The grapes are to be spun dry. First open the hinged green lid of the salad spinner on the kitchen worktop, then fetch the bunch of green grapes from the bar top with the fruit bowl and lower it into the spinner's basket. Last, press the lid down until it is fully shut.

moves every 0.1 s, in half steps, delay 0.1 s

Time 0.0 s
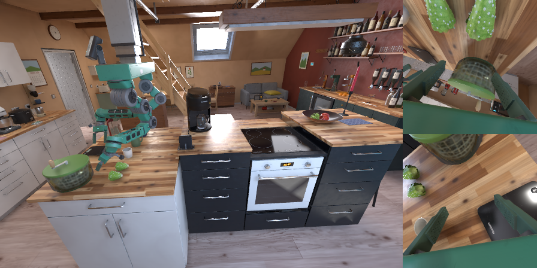C525 R275654552501584446403513519104e364603617 L327653475438575525482517403104e388611551

hold
B497504500
B488513500
B477525500
B468534499
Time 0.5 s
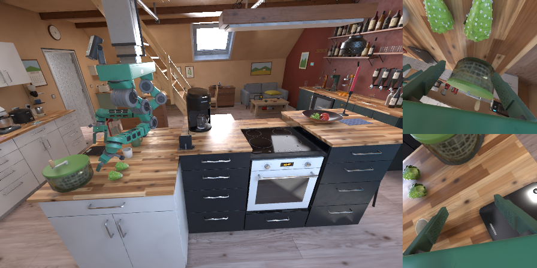C525 R279654548501584446403513519104e369603612 L331653471438575525482517403104e393611547

B464538499
B466536499
B473530500
B484518500
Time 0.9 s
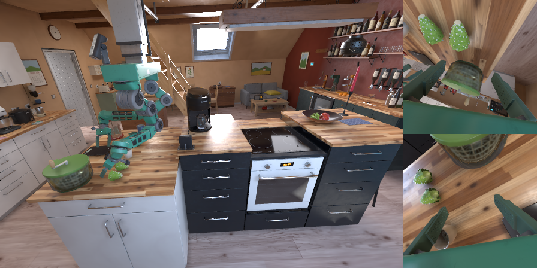C525 R295654532501584446403514519104e383603598 L347653455438575525481517403104e407611532

hold
hold
hold
hold
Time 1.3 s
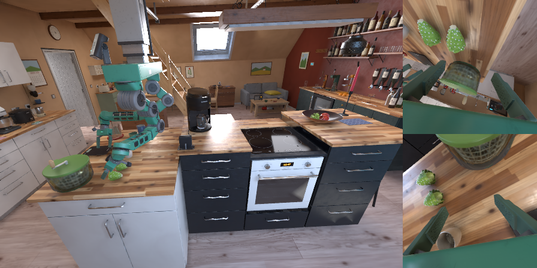C525 R295654532501584446403513519104e384603597 L347653455438575525481517403104e408611531

hold
hold
R480476528505500509500e497500500 L484480507493512501474
R459450556512500516500e494502500 L470460512484526501500
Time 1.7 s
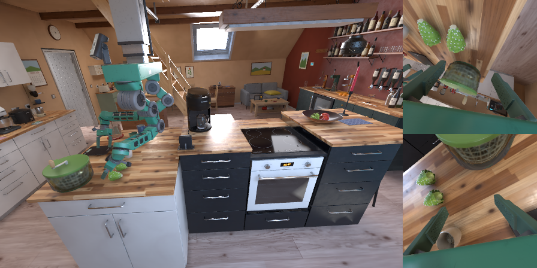C525 R293651536498585448402509519104e384603597 L345651456439575526476514404104e410611530

R448434573517502520500e493498501 L460448513480534500500
R453436573517502517500e490500501 L460448513482534501500
R457436577518502519500e490506501 L460448513482532501500e531510445
R460438580519504517500 L462452515482532501500e521508444
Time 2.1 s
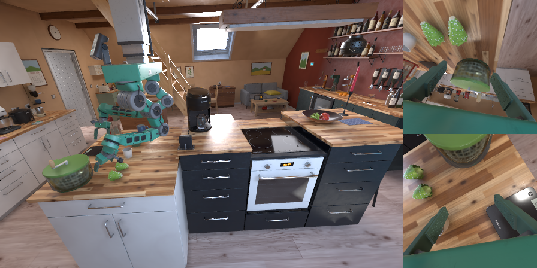C525 R284640549487589457402496521104e383603597 L338642458445578529457502410090e418614520

R466436580519504517500 L462454515482534501500
R467436581518504516500e489500503 L460456513482534504500
R473434584520506515500e487504501 L459458515482534504500
R477432586520508515500 L459460515483532502500
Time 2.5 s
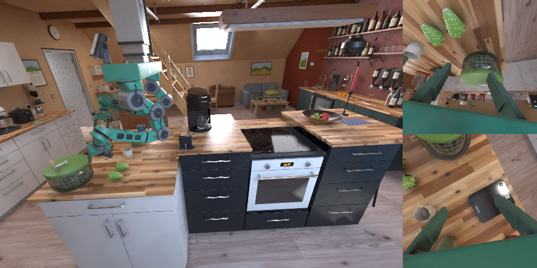C525 R277625568474592471405480523104e381603598 L329632462452582530435489425078e419618507

R483432583520508515500 L457460513483532502500
R487436585521508513500e489500503 L459464512483534502500
R491432586521510513500 L459464512484534504500
R494432586521510513500 L457466513484534504500
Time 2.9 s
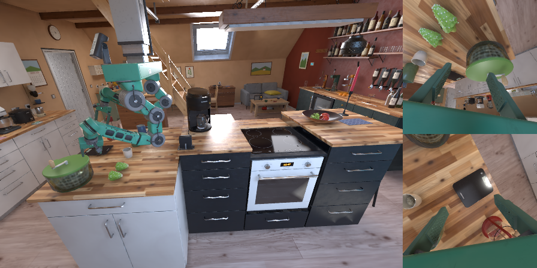C525 R275611585463592486409468525104e379602598 L321624464457585531420480444078e413620495

R501434588521512510500 L459468515484534504500
R504436582520512509500 L457468513483534505500
R503458552514508506500e491498503 L457472513483534505500
R501484521 L457474513484534504500
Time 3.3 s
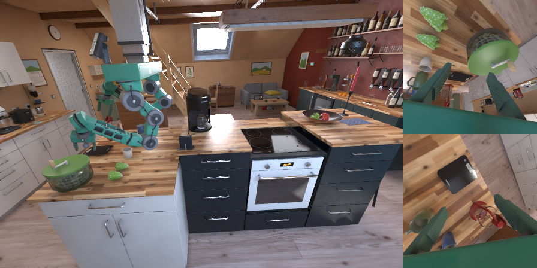C525 R275601598458591498412460527104e378600599 L313619467462587531410473465078e404619486

L457476513484534504500
L457476513484534504500
L456478515484534504500
L454478513484534504500
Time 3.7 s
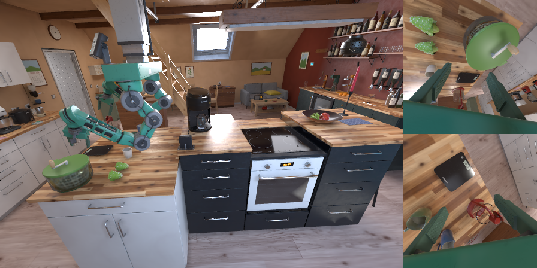C525 R275601598458591499413460527104e378600599 L304614469467590530406468491078e394615480

L457482513486534505500
L457484513486534505500
L456486512486534505500
L456488512486534505500
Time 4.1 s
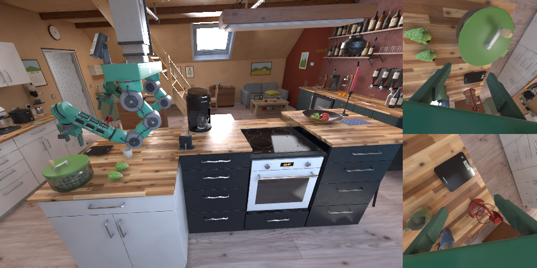C525 R275601598458591499413460527104e378600599 L295611472472592528407466517078e386609478

L454490513486536505500
L454490513484536507500
L454492513487534507500
L456494512487534507500
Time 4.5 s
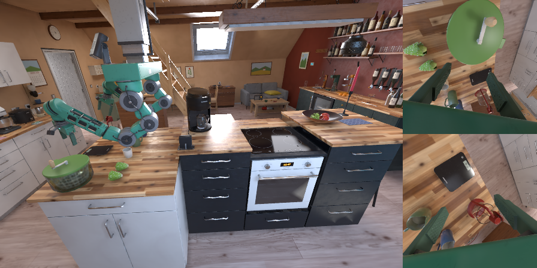C525 R275601598458591499413460527104e378600599 L286609475475593525416466543078e377605477

L456496512486534505500
L456496512486534505500
L454498513486536505500
L454500513487536507500
